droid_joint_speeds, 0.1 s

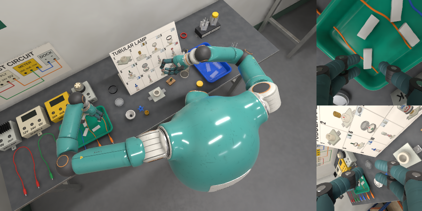R joints 62 37 -38 132 -126 81 31, 400 39 238, 40 62 -67, -36 -57 -74, 17, tips 0 -18 145, 12 17 146, -12 17 146. L joints 16 87 -16 103 -94 81 70, 360 491 70, 0 -1 -100, 62 79 -1, 28, tips 0 23 146, 12 -22 147, -12 -22 147. Torso joints 479. Base. Camera -126 239 1074, 38 -10 -92, -36 -93 -5

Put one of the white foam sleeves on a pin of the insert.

[-0.09, -0.30, -0.30, -0.32, -0.32, -0.07, 0.13, 0.86, 0.000, 0.000, 0.000, 0.000, 0.000, 0.000, 0.000, 0.000, 0.000, 0.00, 0.00, 0.00, -0.01, 0.00, 0.00, 0.00, 0.78, 0.000, 0.000, 0.000, 0.000, 0.000, 0.000, 0.000, 0.000, 0.000, 0.000, 0.000, 0.000, 0.00]
